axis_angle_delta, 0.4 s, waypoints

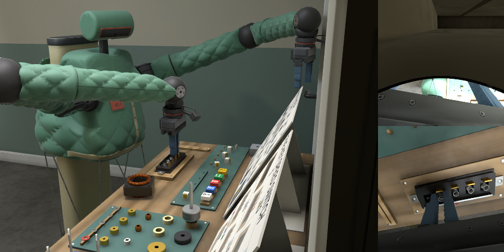R 565 -220 40, 0 0 -100, 23 -97 0, 11. L 881 125 246, 0 0 -100, 0 -100 0, 110. Camera 1260 -1221 491, -51 81 -29, 85 53 -1

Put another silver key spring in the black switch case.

right position: 0.0 0.0 -0.7; rotation: -0.18 0.97 0.18 0.4; gripper: 2.6
left position: 0.0 0.0 0.0; rotation: -0.72 -0.70 0.00 0.1
